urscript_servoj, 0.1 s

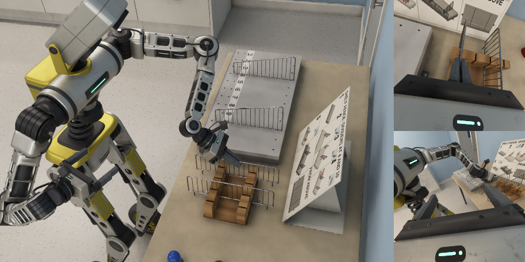R joints -15 33 42 134 -49 91 -42, 248 -213 323, 13 98 -14, 99 -14 -8, 110. L joints 83 27 -115 104 -156 75 113, 535 116 103, 76 12 -64, 19 -98 4, 3. Torso joints 430. Base. Camera 982 -815 1296, -38 60 -70, 88 46 -8
servoj([-0.2603, 0.5788, 0.7292, 2.3412, -0.8629, 1.5903, -0.7359]) # right
rq_move(0) # right
servoj([1.4530, 0.4790, -2.0011, 1.8206, -2.7297, 1.3021, 1.9677]) # left
rq_move(248) # left
set_torso([0.430])
set_base([0.000, 0.000, 0.0000])

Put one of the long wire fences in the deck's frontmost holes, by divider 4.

servoj([1.4871, 0.4950, -1.9777, 1.8558, -2.6920, 1.3236, 1.9410]) # left
rq_move(254) # left
